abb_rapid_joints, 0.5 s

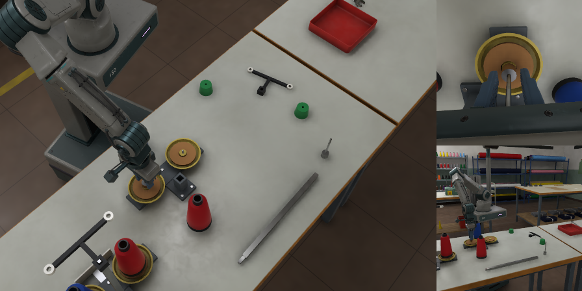R joints 73 53 45 103 -50 47 -81, 454 -334 71, 1 1 -100, -98 20 -1, 31. Torso joints 536. Base. Camera 911 -770 1264, -23 46 -86, 89 46 0
MoveAbsJ [72.8,52.9,45.3,102.6,-50.1,46.6,-80.7], vmax, fine, tool0;
g_MoveTo 30.6;
Set_torso [536.0];
Set_base [0.0,0.0,0.0];

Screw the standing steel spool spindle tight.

MoveAbsJ [77.9,58.3,54.1,102.7,-59.5,52.5,-127.3], vmax, fine, tool0;
